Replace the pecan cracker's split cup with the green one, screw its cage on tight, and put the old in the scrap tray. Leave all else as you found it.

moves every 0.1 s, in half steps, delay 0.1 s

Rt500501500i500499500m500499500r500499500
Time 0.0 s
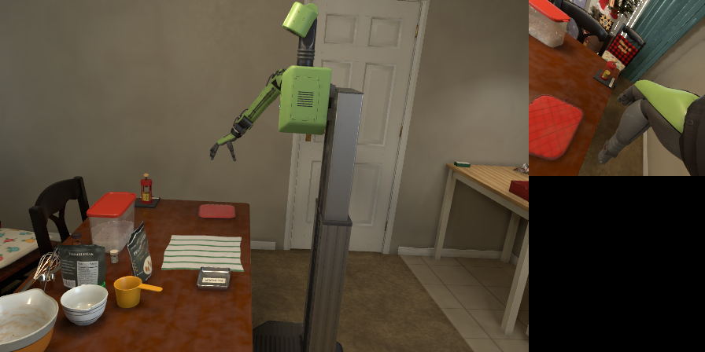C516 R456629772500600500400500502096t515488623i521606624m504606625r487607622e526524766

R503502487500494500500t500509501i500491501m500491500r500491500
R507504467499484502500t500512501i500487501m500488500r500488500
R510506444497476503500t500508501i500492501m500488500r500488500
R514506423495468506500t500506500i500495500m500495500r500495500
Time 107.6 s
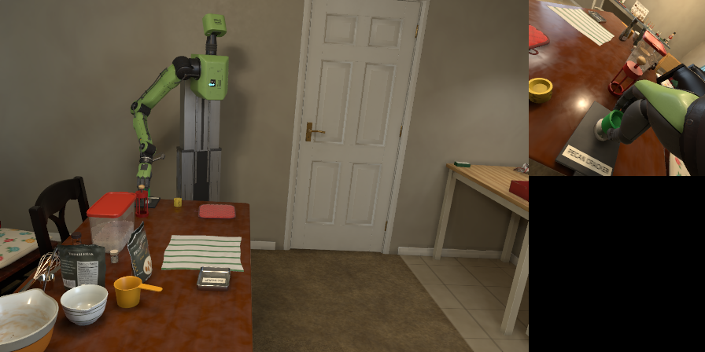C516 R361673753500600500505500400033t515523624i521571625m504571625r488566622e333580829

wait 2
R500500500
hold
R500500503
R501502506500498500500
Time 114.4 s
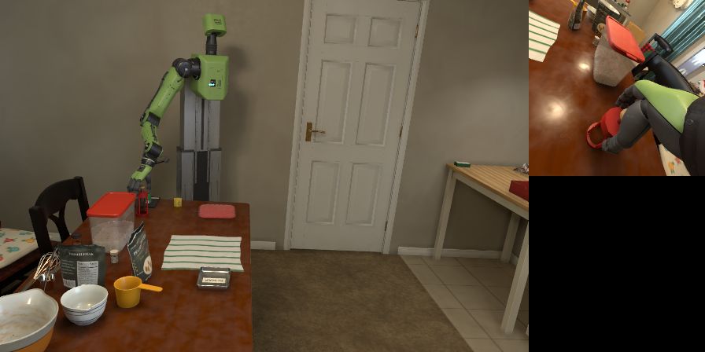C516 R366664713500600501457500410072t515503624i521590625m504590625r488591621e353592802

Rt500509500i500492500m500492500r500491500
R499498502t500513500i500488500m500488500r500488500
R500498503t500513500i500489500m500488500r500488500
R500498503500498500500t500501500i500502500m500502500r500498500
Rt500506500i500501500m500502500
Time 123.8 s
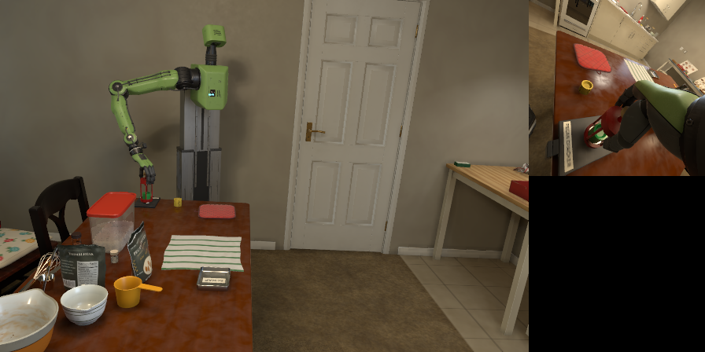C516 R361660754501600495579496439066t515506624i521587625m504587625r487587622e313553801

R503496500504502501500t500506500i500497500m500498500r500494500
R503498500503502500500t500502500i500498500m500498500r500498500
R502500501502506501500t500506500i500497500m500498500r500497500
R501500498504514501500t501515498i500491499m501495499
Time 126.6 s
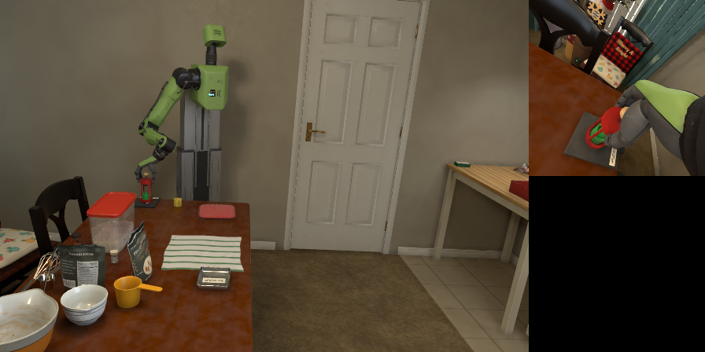C516 R360660752498600499400498507055t514511624i521580626m503581626r488575622e347605813

R496500499503460497500t500497500i500505500m500505500r500505500
R499500502502436494500t500495500i500506500m501505500r500510500
R502500501502412494500t500496500m501503500r500509500
R504500501501396496500i500502500
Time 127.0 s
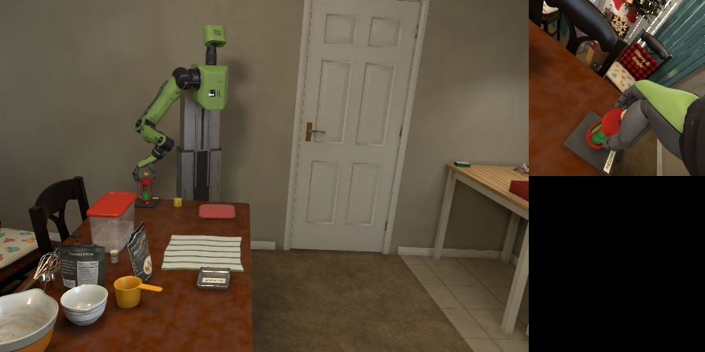C516 R360660751502600501405502470066t515506625i521586626m504587626r487584622e337598819

R506500502500388497500t500501500
R506500502500386500500
R506500502500386500500
R506500505501386498500
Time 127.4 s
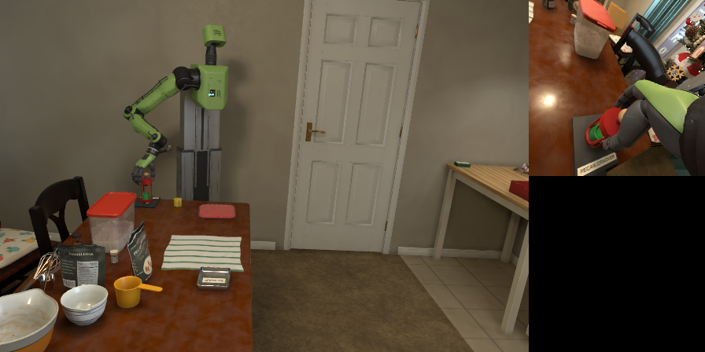C516 R360660752500600503459503409067t515506624i521587626m504587626r487588622e319577819

R506500505504388498500
R505500504504390498500
R502500504500406497500
R499500504497426495500
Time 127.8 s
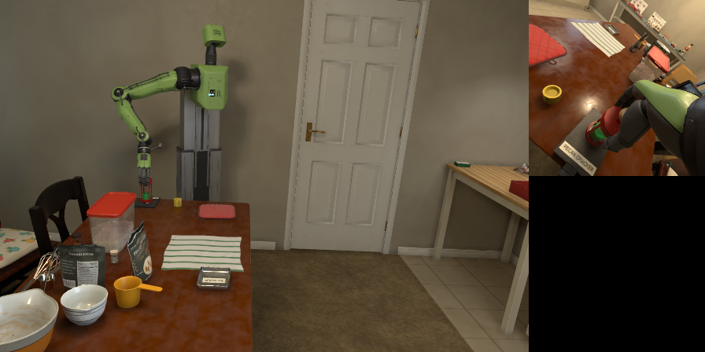C516 R361660753498600503547504412066t515506625i521587626m504587626r487588622e313556805

R498498506491432495500
R496496507487438497500
R496498505490464497500
R499500502497488497500
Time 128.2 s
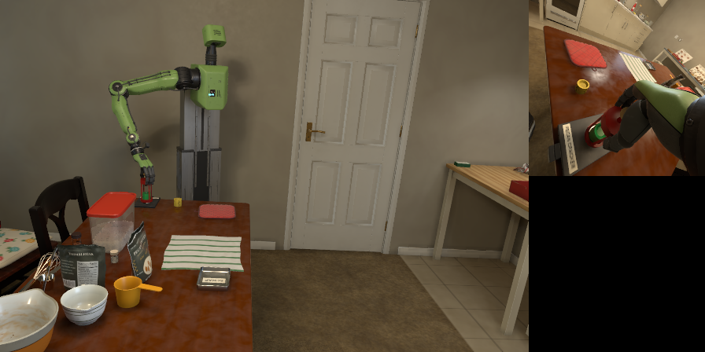C516 R361659754500600496578497438066t515506625i521587626m504587626r487588622e313553801

hold
hold
R502498501502502501500t500504500i500498500m500496500r500496500
R503498500502504501500t500511500i500490500m500489500r500489500
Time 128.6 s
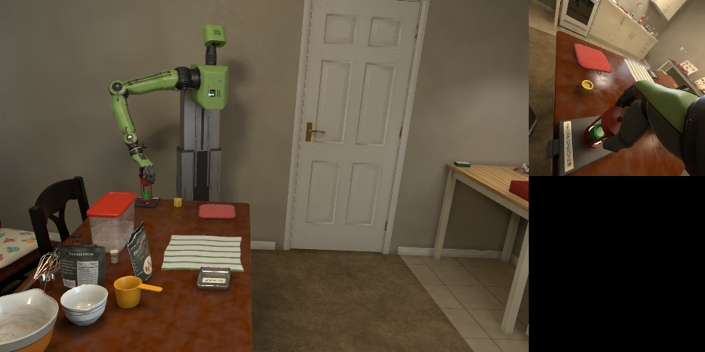C516 R361659754501600496579497439065t515507625i521587626m504587626r488587622e313553801

R501500498502504501500i500490500
R500500500503506500500t500504500i500496500m500494500r500495500
R501500498504514501500m500498499r500497500
R500502497506526502500t501511499i500495499m500496498
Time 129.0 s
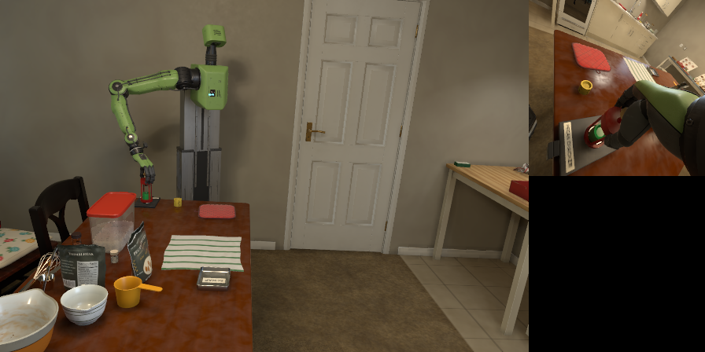C516 R361659754500600498577498436054t514511625i521581626m504581626r488578622e313553801

R503502497509542502500t502520497i500490498m500494498r500498500
R501502496509558505500t502522496i500489498m500493498
R501500496505570504500t502523496i500488499m500492499r500498500
R501500496502578504500
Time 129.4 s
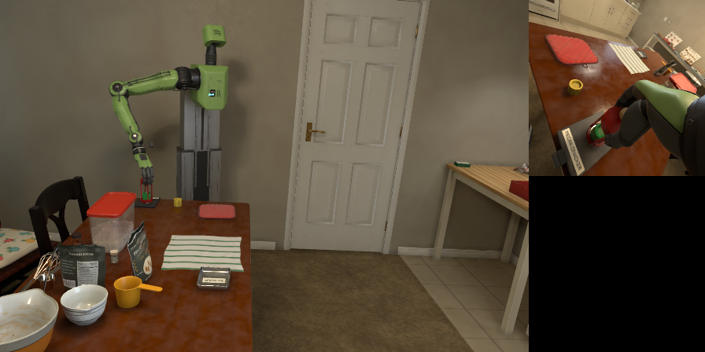C516 R361660753498600503549504413052t515512624i521579625m504580624r488576622e313557806

R498498496499588502500i499489499
R497500495497598500500
R495500496497602500500
R497500497500602500500
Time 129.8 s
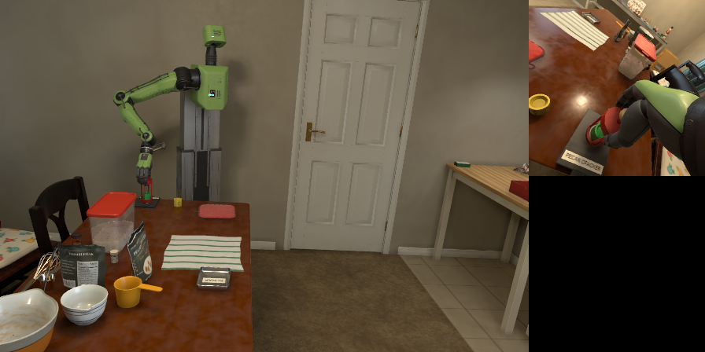C516 R361660752501600503471503404052t516511625i521578625m504578625r488574622e318576819

R495500496501604498500
R495500496503602500500
R497500497502602501500
R497500497500602503500
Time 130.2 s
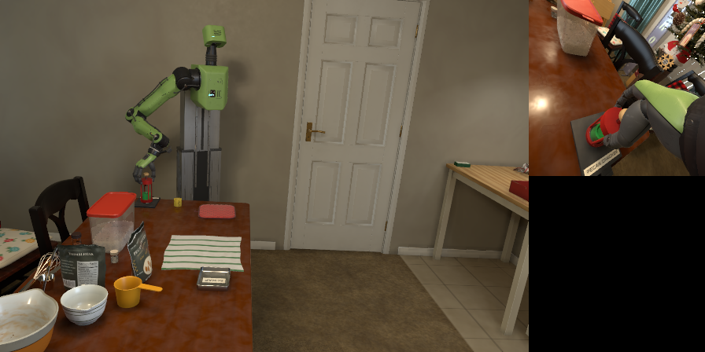C516 R360660752503600501417503444052t516511625i521577625m504578625r488574622e335596820

R497500497499594507500t500525496i500491499
R498500499498580509500
R498500499498548506500
hold
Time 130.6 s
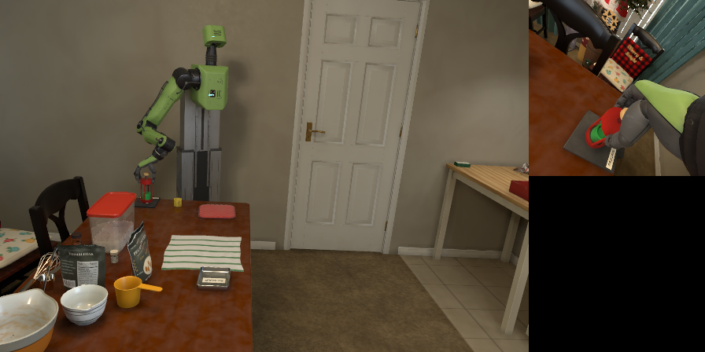C516 R360660752498600499400498508052t513513624i522579626m504580625r488574622e348605813

hold
Rt503517498i499492499m500493499
R496500499502496501500t501506500i500497500m500498500
R496500499501490498500t500499500i500501500m500501500r500501500
